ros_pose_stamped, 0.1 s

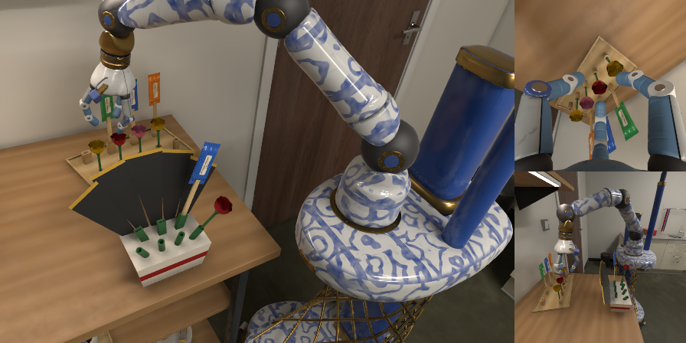R 509 -414 210, 13 -10 -99, 38 -91 14, 50, tips 0 -33 147, 29 16 146, -28 17 147. Base. Camera 663 442 762, -44 -65 -62, -87 47 12
pose: {position: {x: 0.5092, y: -0.4141, z: 0.2096}, orientation: {x: 0.976, y: 0.200, z: 0.052, w: 0.062}}
gripper: {position: 0.0496}
thumb: {thumb_x: 0.0000, thumb_y: -0.0327, thumb_z: 0.1470}
index: {index_x: 0.0285, index_y: 0.0163, index_z: 0.1461}
middle: {middle_x: -0.0282, middle_y: 0.0169, middle_z: 0.1470}
base: {forward: 0.0000, left: 0.0000, turn_left: 0.000}

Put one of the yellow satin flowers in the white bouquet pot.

pose: {position: {x: 0.5312, y: -0.4401, z: 0.1803}, orientation: {x: 0.984, y: 0.170, z: 0.040, w: 0.044}}
gripper: {position: 0.0491}
index: {index_x: 0.0286, index_y: 0.0164, index_z: 0.1461}
middle: {middle_x: -0.0283, middle_y: 0.0171, middle_z: 0.1469}
base: {forward: 0.0002, left: 0.0001, turn_left: 0.000}
